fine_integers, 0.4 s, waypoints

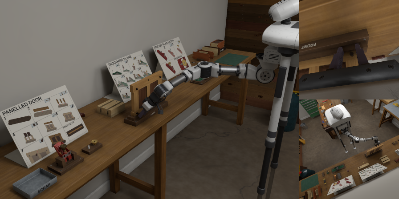R 806 480 62, 58 -1 -81, 2 100 0, 32. Base. Camera -194 1904 931, 51 -76 -41, -83 -55 0
80558,47990,6249,236,25200,-27,3244,0,0,0

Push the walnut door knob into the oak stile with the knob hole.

77481,42419,6620,2118,25341,656,3244,64,-3,-1
